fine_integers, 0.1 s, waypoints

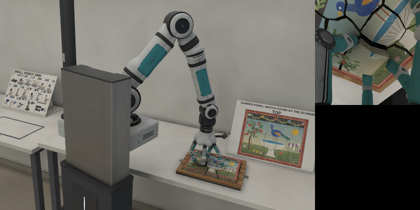R 364 -236 53, 0 0 -100, -99 13 0, 57, tips 0 -36 147, 89 -29 145, 22 30 146, -22 29 147, -89 -29 145. Base. Camera -769 -754 746, 77 54 -33, 59 -80 5
36359,-23598,5301,-20734,23546,-7,5699,0,-3605,14655,8896,-2895,14499,2196,2969,14647,-2155,2945,14665,-8927,-2857,14481,0,0,0

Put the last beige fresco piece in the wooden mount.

36317,-23676,4710,-20883,23479,23,4236,0,-2676,14342,8917,-2912,14484,1691,2375,14450,-1580,2238,14371,-8937,-2850,14475,-5,-10,-1
